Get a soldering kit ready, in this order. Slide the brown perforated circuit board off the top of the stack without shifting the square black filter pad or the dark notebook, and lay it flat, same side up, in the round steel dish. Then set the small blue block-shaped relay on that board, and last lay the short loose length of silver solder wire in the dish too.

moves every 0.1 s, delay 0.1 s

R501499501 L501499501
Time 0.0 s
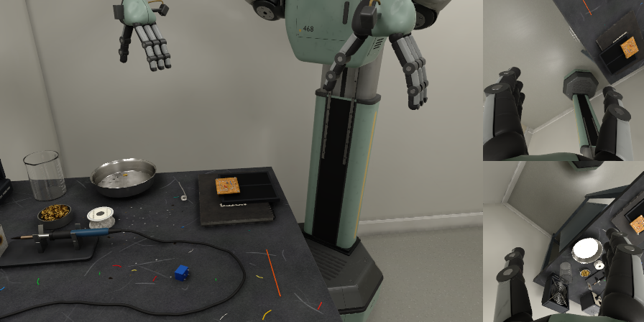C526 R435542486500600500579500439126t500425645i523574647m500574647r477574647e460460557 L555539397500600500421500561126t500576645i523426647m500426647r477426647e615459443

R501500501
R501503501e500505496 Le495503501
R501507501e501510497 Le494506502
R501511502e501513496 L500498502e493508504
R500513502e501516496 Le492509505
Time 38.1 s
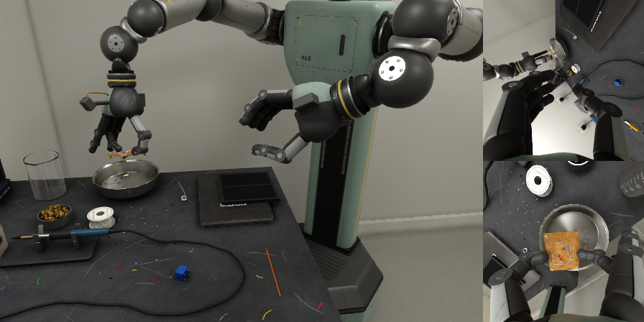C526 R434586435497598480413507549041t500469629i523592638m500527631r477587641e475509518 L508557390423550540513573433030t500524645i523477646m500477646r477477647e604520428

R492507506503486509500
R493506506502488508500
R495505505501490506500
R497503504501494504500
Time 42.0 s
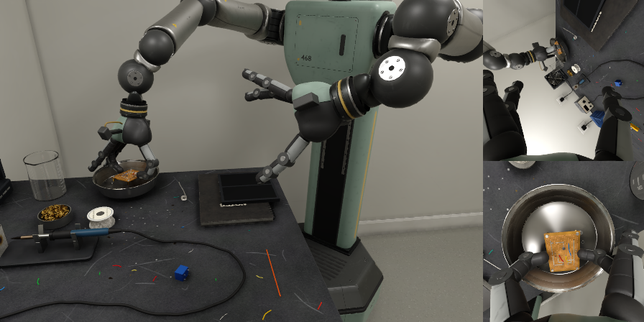C526 R433602439485598484408492539041t500469628i523592638m500528631r477587641e471512521 L507557390423551539514573433126t500574645i523397629m500427647r477398629e605521428

Rt500495505i500508494m500506504r500510493 L491507496495493496500t500491500m500510500
R500500502t500493506m500508505r500509493 L490507494494492496500t500490500m500511500
R500496502i500505496r500505496 L490507494494492496500t500490500m500511500
R501490502i500504497r500504496 L490507494494492496500t500492500m500511500
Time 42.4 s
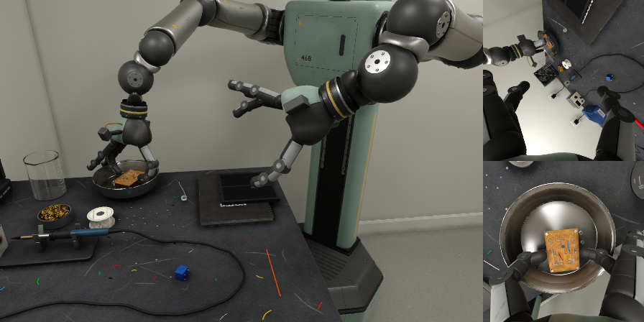C526 R433602440485598484408492539053t500464633i523598633m500535636r477595636e470512521 L503561386423559526526566429105t500563646i523397629m500440647r477397629e607524428

R501482503i500504496 L490506494494491497500t500494500m500511500
R500473505r500504497 L490506494494491497500t500494499m500511499
R499473508499506500500i500504496r500505496 L490507494494492496500t500494499m500511499
R498481511499515499500i500504496 L490507494494492496500t500493499m500511500
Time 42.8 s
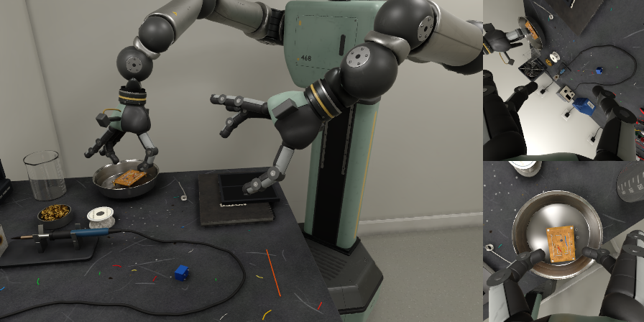C526 R432592441484597484410492542056t500462635i523598633m500536636r477597634e470506523 L499565382424564511539558428085t500556645i523397629m500453646r477397629e607526427

R496487515499522497500i500504496e496504503 L489508494493492496500t500492500m500511501
R495490517498526497500r500504496 L489508494493492495500t500491500m500512500
R495492519498527497500r500503497 L489508493494492495500t500490500m500512500
R496491519499526498500i500506494 L490507493494492496500t500490500m500512500
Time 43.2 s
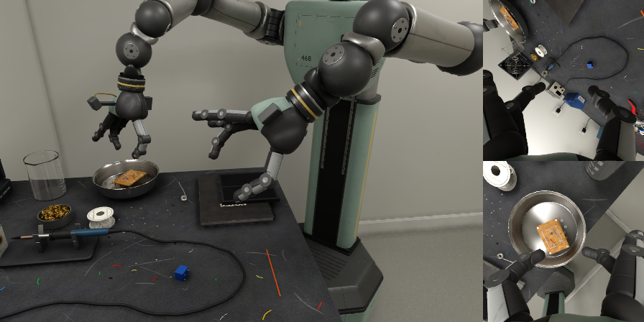C526 R430588447483598487431497572055t500462634i523598633m500536636r477600632e466505527 L494569378429570495551548429063t500547645i523397629m500467647r477397629e604526428

R496490519499526498500r500504496 L490507494494491496500t500491500m500510500
R496491519498526498500r500504496 L490507493494491496500t500491500m500505500
R495492519498526497500i500504496 L490507494494492496500t500490500m500504500
R495491519499526497500e499498503 L490507494494492496500t500489500
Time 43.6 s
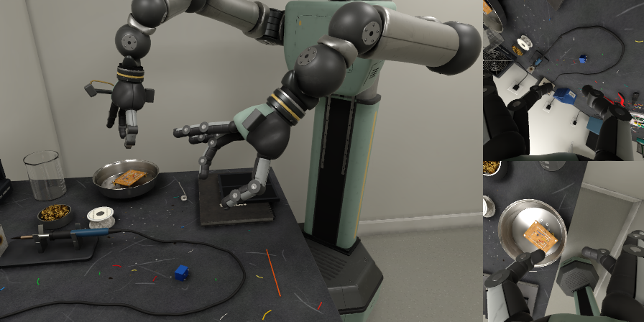C526 R428584455482598492464501593055t500463634i523599632m500536636r477600632e463504531 L489572374435573480563538432044t500537645i523397629m500475647r477397629e599526429

R496491519499526497500e501493503 L489508493494492496500t500488500
R497491518498526498500e500492504 L490508493493492496500t500498499i500501501m500504499
R495491519498526498500e500492503 L490507494493492496500t500495498i500504503m500510497r500504503
R495491520499526497500i500504496e501493503 L491508494494492496500t500498500i500500501m500499500r500500501
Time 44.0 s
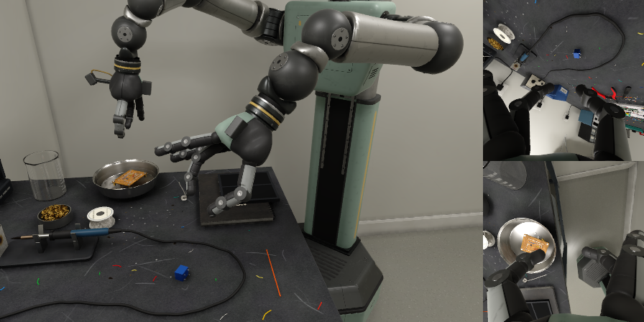C526 R426580463483599496504504600055t500463634i523598633m500536636r477600632e462500536 L485576370443575466573527437032t500530645i523398630m500480646r477398630e591526431

R496491519499526497500e500495503 L491509494494492496500t500496501i500499499m500497501r500499499
R496491519499526498500e500495504 L491510494494492496500t500496501
R495491518498526498500e500494505 L492510495494492496500t500497499i500499500m500504499r500499500
R495491518498526498500i500504496e499495505 L494511496494492496500t500498500i500499500m500499500r500499500
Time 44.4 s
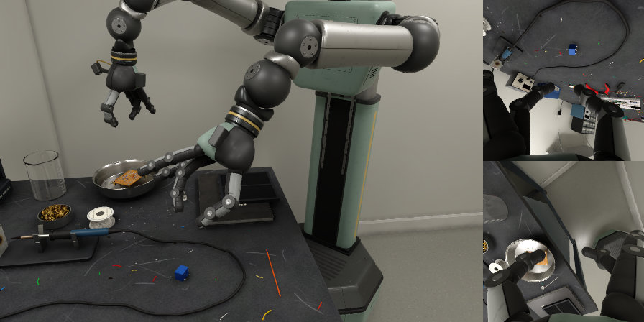C526 R423577471487599500543506590055t500463634i523598633m500536636r477600632e461496540 L480581367452574453582517445029t500526645i523397629m500478646r477397629e582527435

R496490518498526497500e498497505 L495511497494492497500
R496491519499526497500e499497506 L495511497495493497500
R496491519499527498500e499496506 L495513497495493496500
R496490519498527498500i500504496e498494507 L495513498494493496500
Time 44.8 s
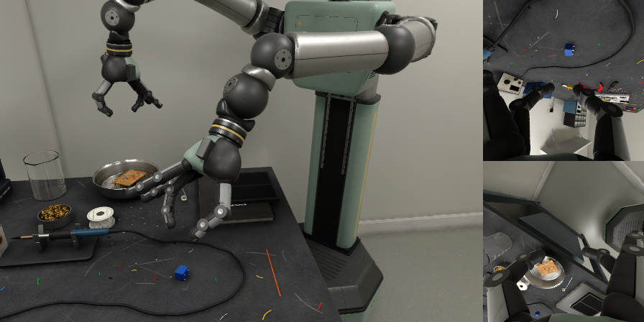C526 R421573478491600502575506566055t500463634i523598633m500536636r477600632e459493545 L478586364462573443588509453030t500525645i523398629m500478646r477399630e572529441

R496491519498526497500e498495508 L497513499495494497500
R496491519498526497500e499495507 L498512499497495498500r500498498
R496491519499526498500e499496507 L500512500498497499500
R497490518499526498500i500504496e497498508 L501512501
